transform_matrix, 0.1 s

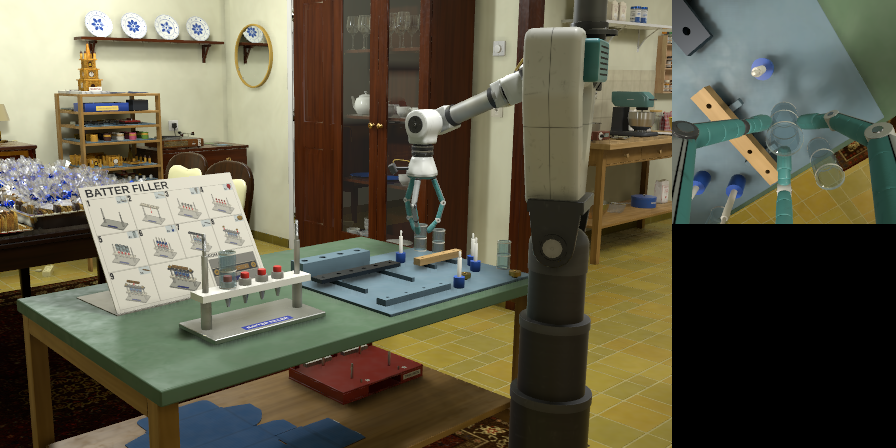R 474 -643 96, 0 -1 -100, 1 -100 1, 30, tips 0 -21 199, 19 11 199, -19 11 200. Base. Camera -200 1322 507, 42 -89 -19, -90 -43 0
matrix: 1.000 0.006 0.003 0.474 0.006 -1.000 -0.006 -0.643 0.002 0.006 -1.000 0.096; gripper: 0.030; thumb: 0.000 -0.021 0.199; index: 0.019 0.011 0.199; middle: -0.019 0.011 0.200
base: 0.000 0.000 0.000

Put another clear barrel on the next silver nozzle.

matrix: 1.000 0.006 0.002 0.475 0.006 -1.000 -0.006 -0.643 0.002 0.006 -1.000 0.112; gripper: 0.015; thumb: 0.000 -0.011 0.196; index: 0.006 0.004 0.195; middle: -0.004 0.002 0.195
